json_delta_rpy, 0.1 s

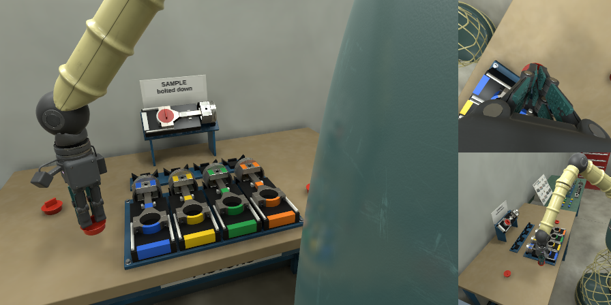R 676 197 94, 1 1 -100, 99 14 1, 4. Base. Camera 61 227 473, 77 -49 -41, -55 -83 -4

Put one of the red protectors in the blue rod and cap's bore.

{"arm": {"position": {"x": -5.8, "y": -18.3, "z": 6.5}, "rotation": {"roll": 0.2, "pitch": 0.0, "yaw": -4.4}, "grip": 0.00}}
